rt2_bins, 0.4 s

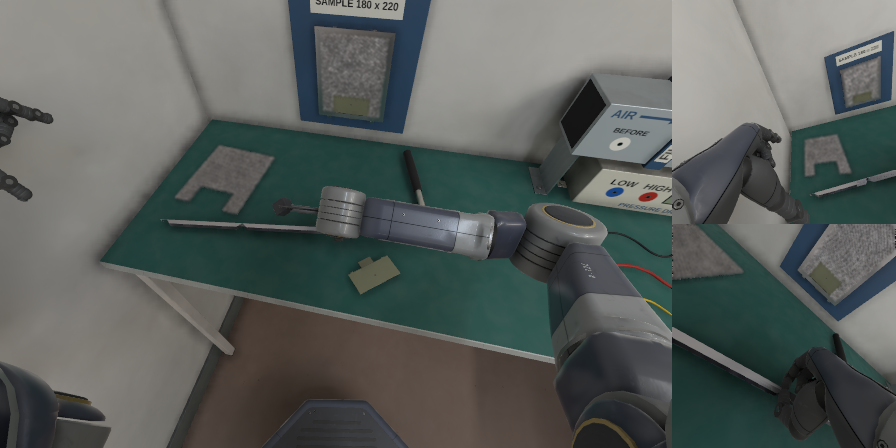R 500 -1 16, 0 0 -100, 99 -14 0, 0, tips 17 39 105, 19 51 108, 7 44 65, -10 40 58, -21 40 53. L 419 415 299, 32 -30 -90, -95 -9 -30, 72, tips 15 12 123, 15 -106 124, 6 -44 74, -10 -40 66, -21 -39 60. Base. Head 1 53. Camera 107 3 562, 60 1 -80, 2 -100 0

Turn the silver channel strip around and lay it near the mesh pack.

0 128 128 131 128 128 129 255 128 132 125 129 124 125 128 129 128 127 129 127 128 129 127 128 128 128 128 128 128 64 128 128 128 128 128 128 128 128 128 128 128 128 128 128 128 128 128 128 128 128
